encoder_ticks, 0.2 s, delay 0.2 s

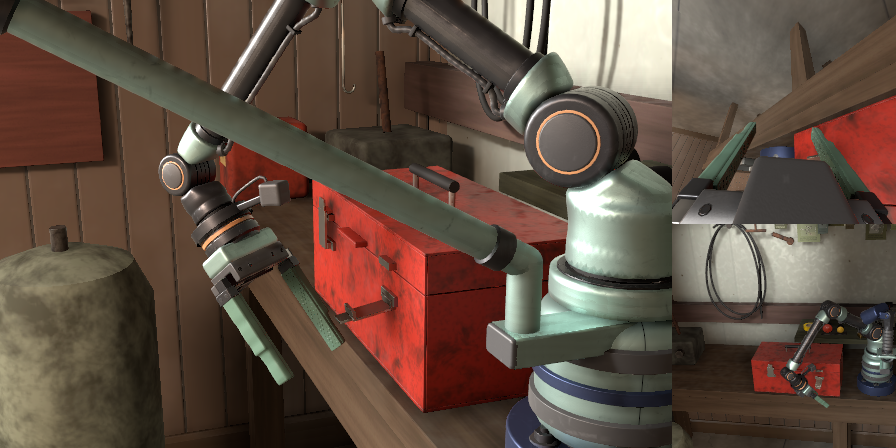R joints -41 49 92 79 4, 235 202 739, -49 -42 -77, 61 -79 5, 80. Camera -556 419 1096, 92 -29 -26, -30 -95 -2
1585,2606,3091,2949,2097,80

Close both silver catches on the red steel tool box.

1584,2559,3141,2945,2096,80
